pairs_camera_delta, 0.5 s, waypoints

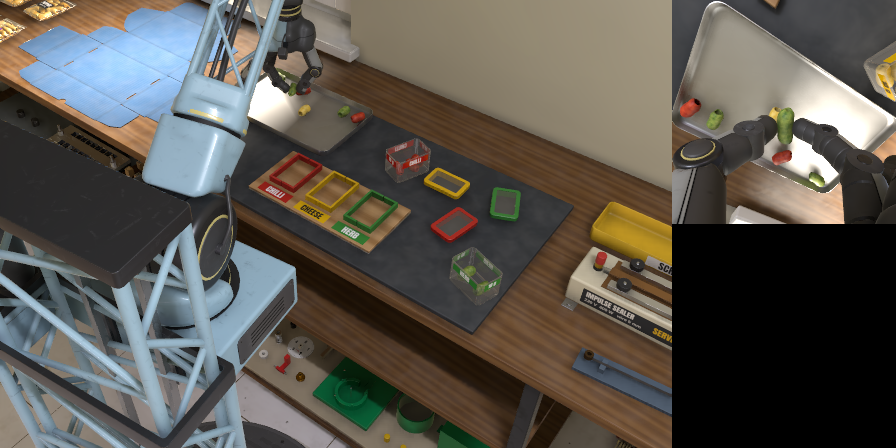R -98 -318 1746, 2 71 70, -99 -9 13, 13, tips 0 -19 176, 30 118 162, 0 18 178, -30 117 163. Base. Camera 1119, 0 -71 -70

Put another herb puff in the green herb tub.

position x=+84 y=+82 z=-89 rotation rx=+0.1 ry=+6.5 rz=+7.7 grip=-13 thumb thumb_x=+0 thumb_y=+2 thumb_z=-1 index index_x=+0 index_y=-1 index_z=+1 middle middle_x=+0 middle_y=-3 middle_z=-1 ring ring_x=+0 ring_y=+2 ring_z=-2 | base forward=+0 left=+0 turn_left=+0.0
